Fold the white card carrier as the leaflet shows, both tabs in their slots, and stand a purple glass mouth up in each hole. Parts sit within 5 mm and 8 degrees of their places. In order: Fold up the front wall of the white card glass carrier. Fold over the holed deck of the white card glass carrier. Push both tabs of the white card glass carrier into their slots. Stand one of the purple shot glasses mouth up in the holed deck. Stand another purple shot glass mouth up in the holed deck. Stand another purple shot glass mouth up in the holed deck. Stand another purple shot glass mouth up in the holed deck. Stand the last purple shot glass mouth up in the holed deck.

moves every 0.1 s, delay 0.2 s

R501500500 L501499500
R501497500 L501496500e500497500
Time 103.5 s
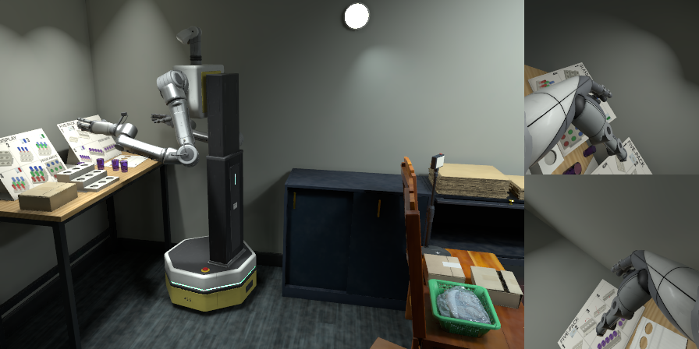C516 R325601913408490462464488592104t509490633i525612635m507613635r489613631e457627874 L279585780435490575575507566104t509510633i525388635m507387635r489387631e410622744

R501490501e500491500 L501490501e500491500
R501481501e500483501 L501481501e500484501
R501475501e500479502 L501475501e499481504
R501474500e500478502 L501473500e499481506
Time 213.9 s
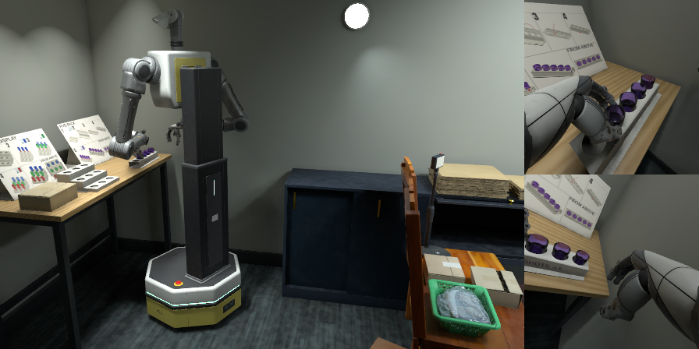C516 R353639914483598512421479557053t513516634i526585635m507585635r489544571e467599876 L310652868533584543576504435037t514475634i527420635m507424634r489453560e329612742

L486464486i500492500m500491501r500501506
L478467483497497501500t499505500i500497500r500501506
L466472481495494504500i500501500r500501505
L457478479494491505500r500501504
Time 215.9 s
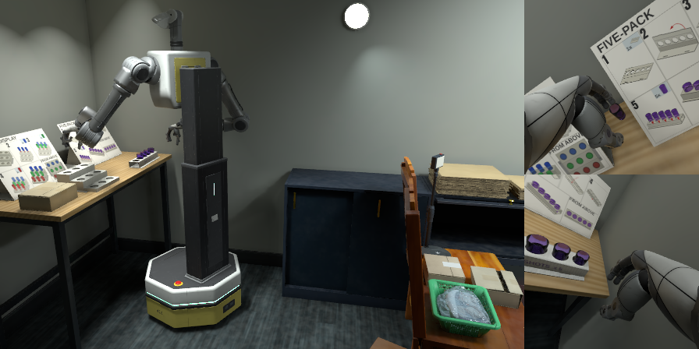C516 R353639914483598512421479557053t513516634i526585635m507585635r489544571e467599876 L227629825488599509598514483062t512488634i525411635m507410635r489456571e294594735

L489504499498497503500
hold
hold
hold
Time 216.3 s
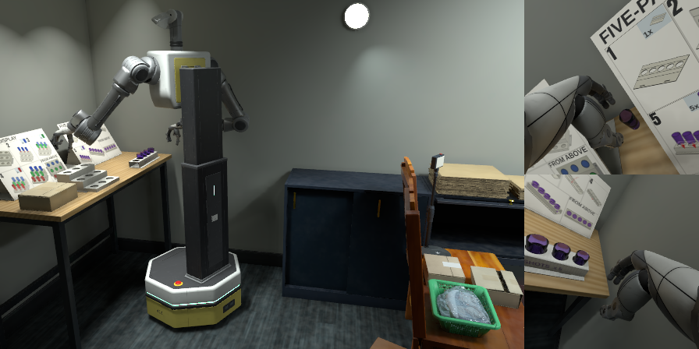C516 R352639914483598512421479557053t513516634i526585635m507585635r489544571e467599876 L214633823482598501598518491061t512488634i525411635m507410635r489456571e290593741

hold
hold
hold
hold
L501499500
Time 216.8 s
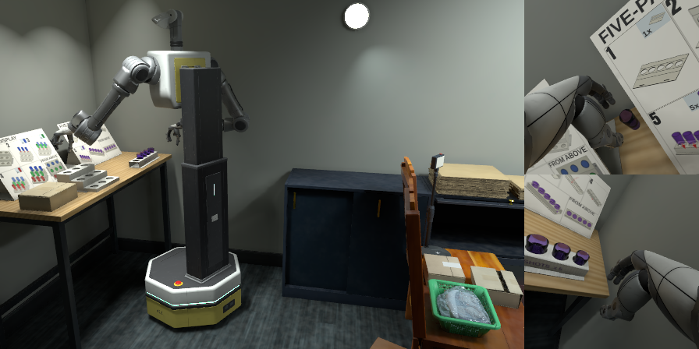C516 R352639914483598512421479557053t513516634i526585635m507585635r489544571e467599876 L215633823481598501598519491061t512488634i525411635m507410635r489456571e290593742

L501499501
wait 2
L501499499
L500500499t500498500i500502500m500502500
L492509500i500501500m500501500
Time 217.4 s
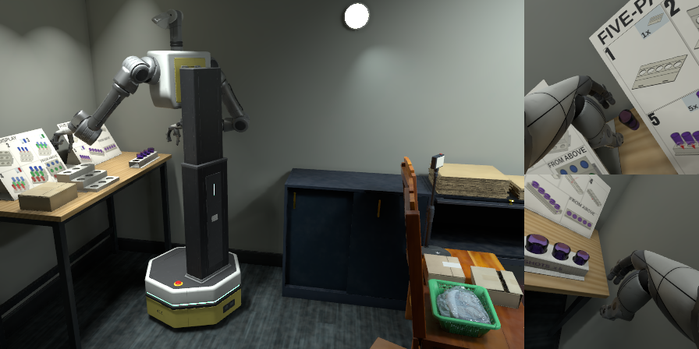C516 R352639914483598512421479557053t513516634i526585635m507585635r489544571e467599876 L215633824481598501598519491061t512488634i525411635m507410635r489456571e290593742

L483520503t501488500i500505500m500505499r500500499
L478528504t500499500i500501500m500502500r500501500
L478530504t500496500i500503500m500503500r500501500
L485529502t499503500i500501500m500501500r500500501
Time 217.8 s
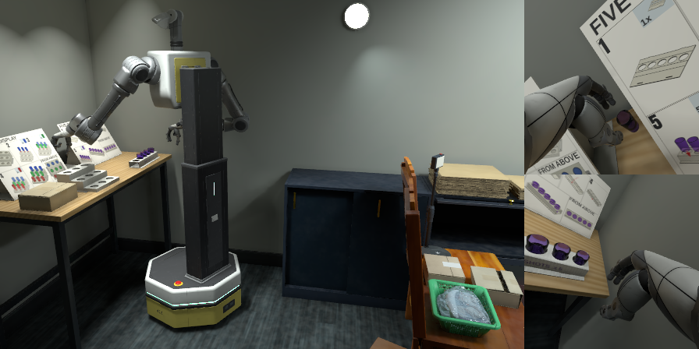C516 R353639914483598512421479557053t513516634i526585635m507585635r489544571e467599876 L210639825482598501598518491052t513481634i525414635m507413635r489456571e290593744

L493525500
L498517499
L499510499
Li500499500
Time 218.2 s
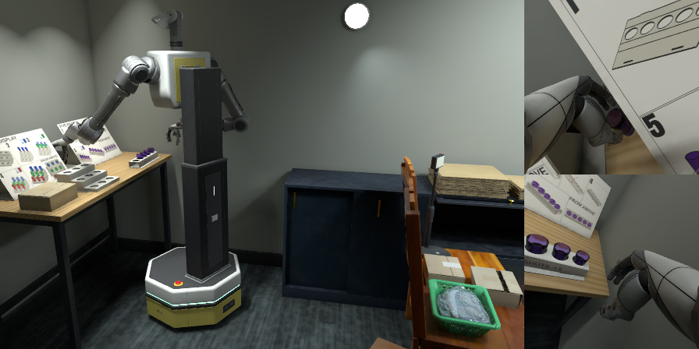C516 R352639914483598512421479557053t513516634i526585635m507585635r489544571e467599876 L204651826482598501598518491052t513483634i525415635m506415635r489457572e290593751

L500501500r500500499
hold
hold
L501499499t500498500i500502500m500501500
Lt501495500i500505500m500505500
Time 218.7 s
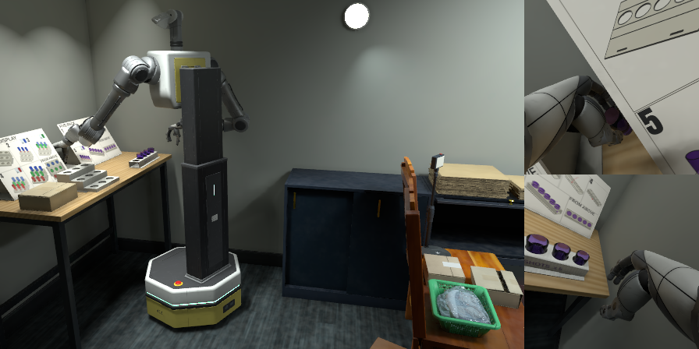C516 R352639914483598512421479557053t513516634i526585635m507585635r489544571e467599876 L204652826481598501598519491053t513484634i525414635m506415635r489457571e290594752

Lt501492500i500508500m500508500
Lt502490500i500510500m500510500
Lt500497500i500502500m500501500
Lt501484496i499507498m500506498r500500498
Lt503468490i498515496m500513495r500500497
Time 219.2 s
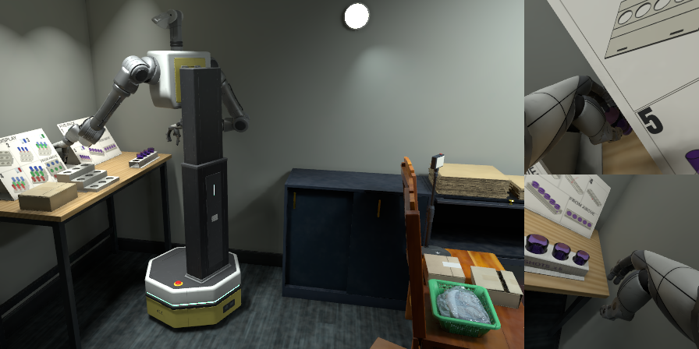C516 R353639914483598512421479557053t513516634i526585635m507585635r489544571e467599876 L204653825481598501598519491038t514476634i525422636m506422635r489457571e290594752

Lt504459483i498522493m499520492r500500497
Lt504461484r500500497
Lt504460483i497524493m500521492r500500497
Lt504460483r500500497
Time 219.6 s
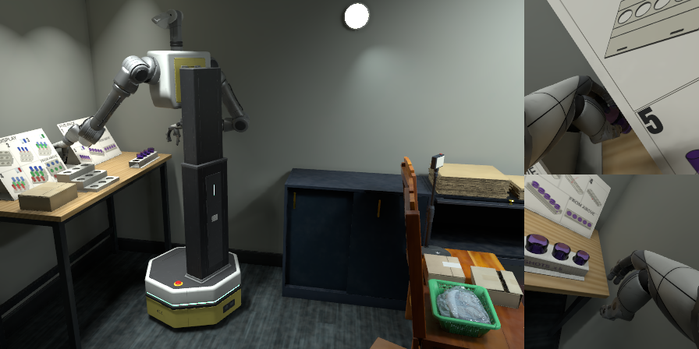C516 R352639914483598512421479557053t513516634i526585635m507585635r489544571e467599876 L204653825481598501598519491032t515472633i526423635m506424634r489457568e290594752

Lt504461484i497523494m500520493r500500497
Lt503463485i497520494m499517494r500499497
Lt503467488i497517495m499515495r500499497
L501496499t502472491i497514496m500512496
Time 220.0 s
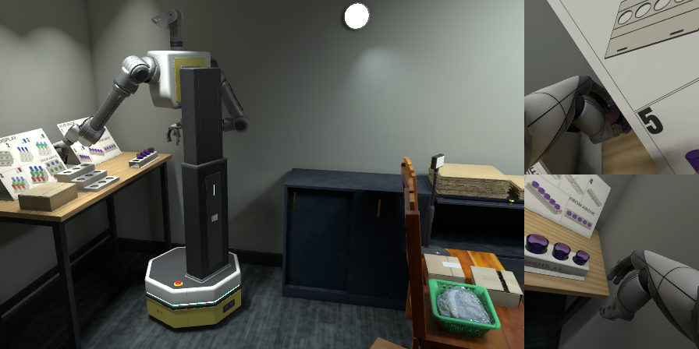C516 R353639914483598512421479557053t513516634i526585635m507585635r489544571e467599876 L204652825481598501598519491032t515473634i526425635m507425634r489457564e290594752

L503482499t502475493i498513497m500511497r500499498e494495494
L507467499500501500500t501477493i498512497m500510497
L521463496500503500500t501478494m500509497r500498499
L537467494500506499500t501479494i499511497
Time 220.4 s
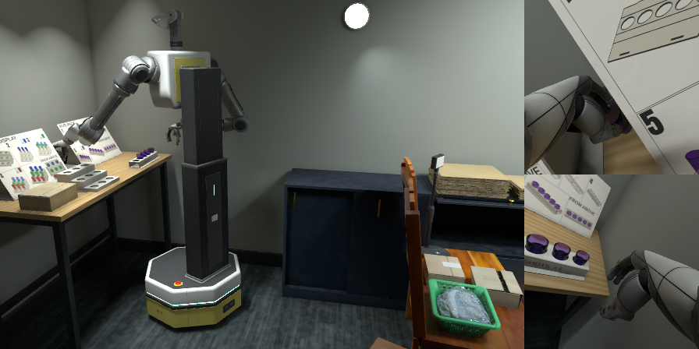C516 R352639914483598512421479557053t513516634i526585635m507585635r489544571e467599876 L204650825481598501598519491033t515473634i526424635m506425635r489455561e289593750

L547473494500507499500t502473491i498514496m500512496
L551479497499507500500t502469490i498516496m500513496e511505475
L553484500499508500500t503466488i498518496m500515495
L553487503500508499500t503465487i498518495m500516494
